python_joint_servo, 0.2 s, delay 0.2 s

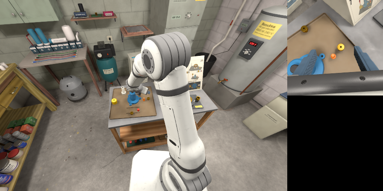R joints -32 28 117 -73 35 -60, 580 184 151, 57 -28 -77, -44 -90 1, 75. Torso joints 500. Base. Camera 3 155 730, 67 4 -74, 6 -100 0
arm.servo_j([-0.562, 0.490, 2.043, -1.270, 0.606, -1.040])
arm.gripper.move(0.075)
torso.move(0.500)
base.move(0.000, 0.000, 0.000)

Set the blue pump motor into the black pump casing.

arm.servo_j([-0.663, 0.521, 2.070, -1.653, 0.577, -0.812])
